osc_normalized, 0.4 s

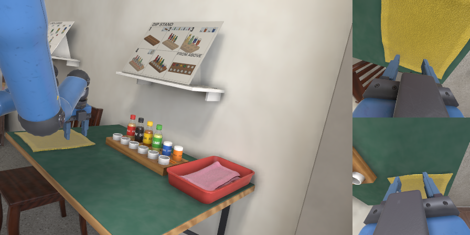R 443 209 75, 12 18 -98, -99 2 -12, 60. L 446 417 75, 20 6 -98, -98 2 -20, 60. Base. Camera -28 -700 384, 75 64 -19, 67 -73 15

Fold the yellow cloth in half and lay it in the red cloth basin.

[-0.065, 0.320, -0.222, -0.190, 0.147, -0.038, -0.27, -0.042, 0.316, -0.223, -0.047, 0.236, -0.030, -0.27, 0.000, 0.000, 0.000]
